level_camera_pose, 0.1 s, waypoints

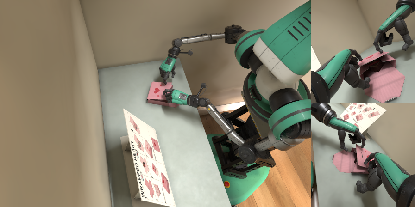R 85 1205 1012, 4 97 -25, -57 -18 -80, 41, tips 15 8 117, 15 85 118, 6 44 74, -10 40 66, -21 39 59. L 82 1209 890, -49 79 36, 80 57 -16, 41, tips 15 -8 117, 15 -85 118, 6 -44 75, -10 -40 66, -21 -39 59. Base. Camera 1263, 0 82 57, 100 0 0
R521801503504597475443482420041t500500500i500500500m500500500r500500500l500500500 L521802472451579536580557484041t500500500i500500500m500500500r500500500l500500500 B500500500

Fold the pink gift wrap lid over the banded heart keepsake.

R522804503504597475443482420041t499499500i500499501l500500498 L519809473448578536581558490041t501500500m500500499r499500500l501500501
